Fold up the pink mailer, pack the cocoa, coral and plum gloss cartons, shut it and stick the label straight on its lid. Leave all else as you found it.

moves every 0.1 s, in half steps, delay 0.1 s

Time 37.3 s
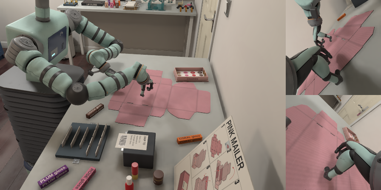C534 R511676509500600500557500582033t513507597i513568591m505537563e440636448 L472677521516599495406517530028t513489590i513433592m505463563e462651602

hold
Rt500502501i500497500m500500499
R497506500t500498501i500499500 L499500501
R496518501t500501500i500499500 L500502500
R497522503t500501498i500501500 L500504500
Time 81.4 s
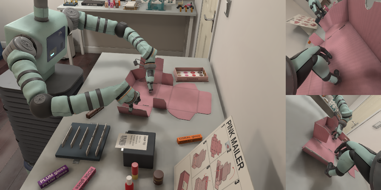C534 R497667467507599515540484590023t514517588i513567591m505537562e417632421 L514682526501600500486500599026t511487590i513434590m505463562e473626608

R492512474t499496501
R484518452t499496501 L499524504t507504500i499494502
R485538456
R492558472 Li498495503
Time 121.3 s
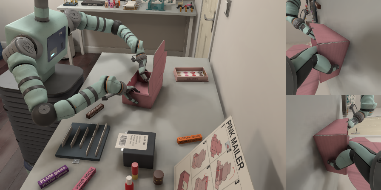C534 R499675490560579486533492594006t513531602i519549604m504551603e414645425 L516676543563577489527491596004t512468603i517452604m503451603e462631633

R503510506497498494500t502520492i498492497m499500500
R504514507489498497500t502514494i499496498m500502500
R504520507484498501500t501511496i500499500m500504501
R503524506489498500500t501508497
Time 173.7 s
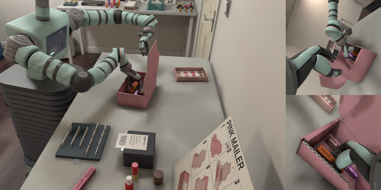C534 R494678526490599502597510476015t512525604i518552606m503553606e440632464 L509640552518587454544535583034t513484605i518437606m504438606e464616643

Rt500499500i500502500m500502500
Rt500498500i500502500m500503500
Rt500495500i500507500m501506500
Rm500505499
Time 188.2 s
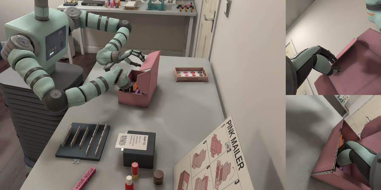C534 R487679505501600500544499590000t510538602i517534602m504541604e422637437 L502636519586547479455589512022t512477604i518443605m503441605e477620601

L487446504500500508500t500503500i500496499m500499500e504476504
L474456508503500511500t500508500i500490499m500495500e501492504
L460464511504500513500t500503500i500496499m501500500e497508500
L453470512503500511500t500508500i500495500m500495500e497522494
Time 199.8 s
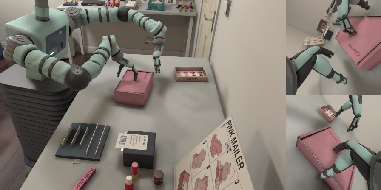C534 R484660525490599501599510491077t513495604i517583605m503585604e440624456 L526651535519598488518508598080t513507604i518414605m503415605e476604616

hold
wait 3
L497496500
hold
Rm501500502
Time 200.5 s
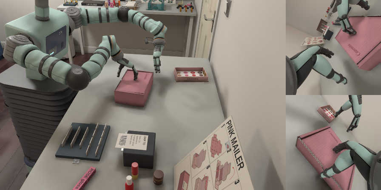C534 R484660525490600501599510491076t513495604i517583605m503584605e440624456 L526651535518598488518508598080t513507604i518414605m503415605e476604616

hold
R496506499t500502500i500497500m501498501 L497498500t500497501i500502500m500502500
R486472491500496500500t500508500i500492500m500493500 L479490501490484504500t500493500i500505500m500505500
R473428478500494494500t500513500i500487500m500489500 L455480502479466512500i500505500m500505500
R471424445499496487500t500512500i500487500m500489499 L439472504474458514500t500495500i500504500m500505500
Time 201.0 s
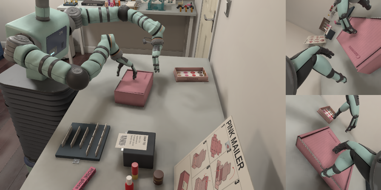C534 R483656523491600501599509493067t513499605i517578605m504580606e440623455 L523651535517597485509514599072t513503605i518418605m503418605e475604619

R474456405499498482500t500512500i500487500m500488500 L435472502473456512500t500495500i500505500m500505500e474458556
R480480399500500483500t500512500i500489500m500488500 L443476499476462512500t500494500m500505500
R487492415499502487500t500505500i500495500m500489500 L458482497483470511500i500504500m500505500
R492496432499500490500t500503500i500496500m500495500 L466488500484476510500t500495500i500505500m500505500
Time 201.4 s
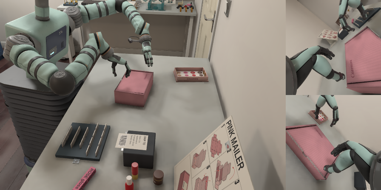C534 R479647507503600501600498494041t513512605i517564605m504567606e430618438 L512646535515595473481530593062t513497604i518423605m503423605e470594632

R492494432499500490500t500503500m500497500 L470488501486480508500t500495500m500505500e489466506
R487492412497502486500t500499500i500499500 L479490501491488506500t500495500i500505500m500505500e493484504
R484492390496502482500t500507499i500495499m500496499 Lt500495500i500505500m500505500
R483492380497502480500t500502500i501500500m500499500 Lt500495500i500505500m500505500
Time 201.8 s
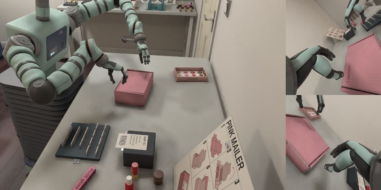C534 R477646487514599500599486494033t513516605i517561605m504561605e416620425 L507644535514593466465537586049t513491604i518429605m503430605e467586634

R483490377497502480500t500506499i500497499m500498499 L494498497i500505500m500505500
R483492380497502480500t500499500i500502500m500501500 Lt500496500i500505500m500505500
R483496380499502479500t500499500 Lt500496500i500505500m500505500
R483498380499502479500i500502501 L499498501i500505500m500505500
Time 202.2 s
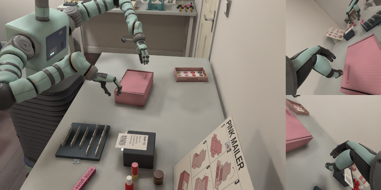C534 R474645459529596498596471493027t513519604i517559605m504559605e388615412 L506644535514593466465537586038t513486604i518435605m503435605e467586634

R484500381499502479500 Lt500496500i500505500m500505500
R484506381499502479500 Lt500496500i500505500m500505500
R486508380499502479500 Li500506500m500505500
R484510381499502479500 Lt500496500i500506500m500505500
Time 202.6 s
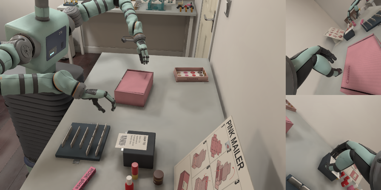C534 R471645432544590496589456492029t513518604i517560605m504560605e365601411 L506643535514593466465537586028t513482604i518441605m503441605e467586634

R483510391499502482500 Lt500496500i500506500m500505500
R485508433 Lt499496500i500506500m500505500
R490502479 Lt499496500i500506500m500505500
Lt500496500i500506500m500505500
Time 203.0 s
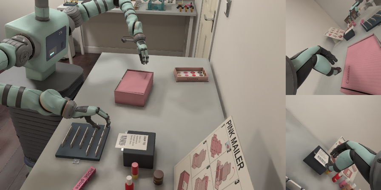C534 R469647413553585496585447492029t513518604i517560605m504560605e357600412 L506644535514593466465537586018t513478604i518448606m503447605e467586634

R496498504499500499500 Lt500495500i500506500m500505500
Lt500495500i500506500m500505500
R496496501 Lt500495500i500506500m500505500
Lt500495500m500505500
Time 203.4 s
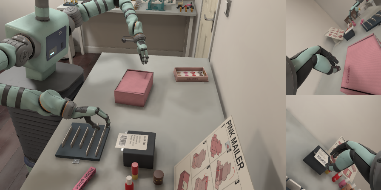C534 R469648413553585495584447492029t513518604i517560605m504560605e356601412 L506644535514593466465537586007t513473605i518454606m503453605e467586634

Lt500495500m500504500
R496496504 L496498501t500495500
L494498503t500495500
Li500501500
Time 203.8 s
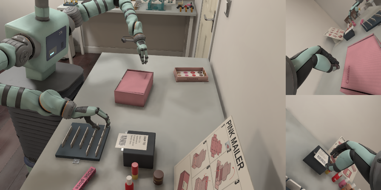C534 R469648413553585495584447492029t513518604i517560605m504560605e356600412 L506644535514593466465537586000t513468605i518459605m503458605e467586634

L497498503t501490497i499505498m500503499
Lt500496498i500502499m500502499
hold
Lt501497499i500503499
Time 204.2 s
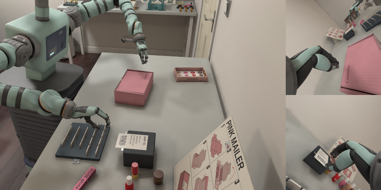C534 R469648413553585495584447492029t513518604i517560605m504560605e356601412 L506644535514593466465537586000t512465605i518458605m503459605e467586635

Lt501496499
R501518499500500492500
R509546497499502482500
R516558496499502479500
R521556496497500480500t500501500i500499500m500499500
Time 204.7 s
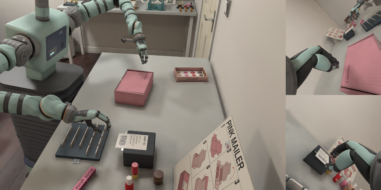C534 R471653413558581495581441492029t513518604i517560605m504560605e355613411 L506644535514593466465537586000t512466604i518458605m503459605e467586635

R528542498497500486500t500504500i500497500
R537522500t500501500i500499500
R542508500t500501500i500498500 L497498503
R545500498t500505499i500496499m500498500
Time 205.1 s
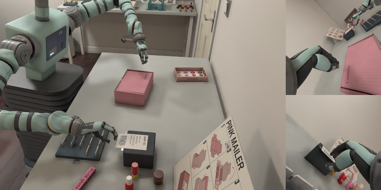C534 R476662412566575494574433492027t513520604i517559605m504559605e359633414 L506644535514593466465537586000t512466604i518458605m503459605e467586635

R531496498t500503500i500496500m500497500
Rt500503500i500495500m500496500
Rt500502500m500496500
Rt500503500i500495500m500496500
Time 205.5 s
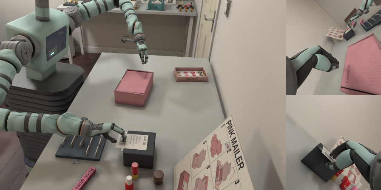C534 R485663411566575494574433492020t513523604i517555605m504557605e366634414 L506644535514593466465537586000t512466604i518458605m503459605e467587635

Ri500495500m500496500
R499496501t500503500i500495500m500496500
Rt500503500i500495500m500496500
Ri500499500m500496501
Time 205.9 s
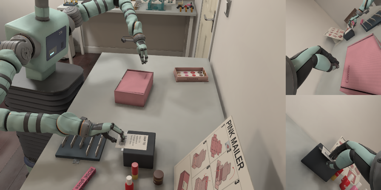C534 R485663411566575494574433492012t513526604i517549606m504552605e365634414 L506644535514593466465537586000t512466604i518458605m503459605e467587635

Rt500503500m500496500
Rt500504500m500501500
Rt500501500i500497499m500498499
Rt500506498i500494498m500496498
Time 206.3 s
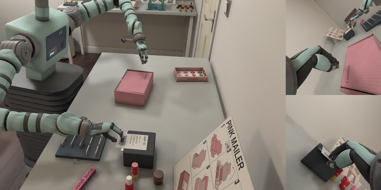C534 R484663411566574493574433492010t513527605i517549606m504550606e365634414 L506644535514593466465537586000t512466604i518458605m503459605e467587635

Rt500506498
Rt500507498i500494499
R499494501
R496488501
